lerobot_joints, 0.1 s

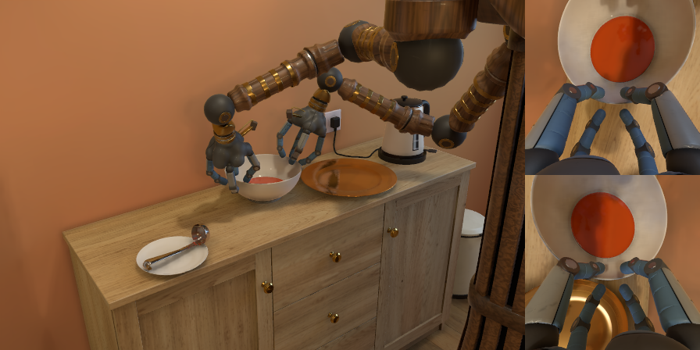R joints 36 36 -63 105 41 -93 90, 705 -43 907, 25 35 -90, 68 -72 -9, 46, tips 0 -33 179, 33 0 179, 0 33 179, -33 0 179. L joints -42 87 112 106 -58 -84 -24, 705 210 906, 26 -34 -90, -68 -73 8, 46, tips 0 33 179, 33 0 179, 0 -33 179, -33 0 179. Torso joints 374. Camera -401 1090 1526, 68 -61 -40, -68 -73 -3
{"right_j1.pos": 35.5, "right_j2.pos": 35.7, "right_j3.pos": -62.8, "right_j4.pos": 105.4, "right_j5.pos": 41.4, "right_j6.pos": -93.1, "right_j7.pos": 90.3, "right_grip.pos": 23, "right_thumb_x.pos": 0.0, "right_thumb_y.pos": -32.7, "right_thumb_z.pos": 178.9, "right_index_x.pos": 32.7, "right_index_y.pos": 0.0, "right_index_z.pos": 178.8, "right_middle_x.pos": 0.0, "right_middle_y.pos": 32.6, "right_middle_z.pos": 178.8, "right_ring_x.pos": -32.6, "right_ring_y.pos": 0.0, "right_ring_z.pos": 178.8, "left_j1.pos": -42.0, "left_j2.pos": 87.1, "left_j3.pos": 112.2, "left_j4.pos": 106.4, "left_j5.pos": -58.2, "left_j6.pos": -83.5, "left_j7.pos": -24.0, "left_grip.pos": 24, "left_thumb_x.pos": 0.0, "left_thumb_y.pos": 33.0, "left_thumb_z.pos": 179.1, "left_index_x.pos": 32.9, "left_index_y.pos": 0.0, "left_index_z.pos": 179.1, "left_middle_x.pos": -0.2, "left_middle_y.pos": -32.7, "left_middle_z.pos": 178.7, "left_ring_x.pos": -32.8, "left_ring_y.pos": 0.4, "left_ring_z.pos": 178.6, "t1.pos": 373.7}

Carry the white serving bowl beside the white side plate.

{"right_j1.pos": 34.8, "right_j2.pos": 34.8, "right_j3.pos": -63.3, "right_j4.pos": 103.1, "right_j5.pos": 40.1, "right_j6.pos": -90.7, "right_j7.pos": 89.4, "right_grip.pos": 24, "right_thumb_x.pos": 0.0, "right_thumb_y.pos": -32.7, "right_thumb_z.pos": 179.2, "right_index_x.pos": 33.0, "right_index_y.pos": 0.0, "right_index_z.pos": 179.0, "right_middle_x.pos": 0.0, "right_middle_y.pos": 33.0, "right_middle_z.pos": 179.0, "right_ring_x.pos": -33.0, "right_ring_y.pos": 0.0, "right_ring_z.pos": 179.0, "left_j1.pos": -41.8, "left_j2.pos": 86.3, "left_j3.pos": 114.0, "left_j4.pos": 104.5, "left_j5.pos": -56.9, "left_j6.pos": -81.4, "left_j7.pos": -23.7, "left_grip.pos": 24, "left_thumb_x.pos": 0.0, "left_thumb_y.pos": 32.6, "left_thumb_z.pos": 179.1, "left_index_x.pos": 32.5, "left_index_y.pos": 0.0, "left_index_z.pos": 179.0, "left_middle_x.pos": -0.2, "left_middle_y.pos": -32.9, "left_middle_z.pos": 178.6, "left_ring_x.pos": -32.2, "left_ring_y.pos": 0.3, "left_ring_z.pos": 178.6, "t1.pos": 374.6}
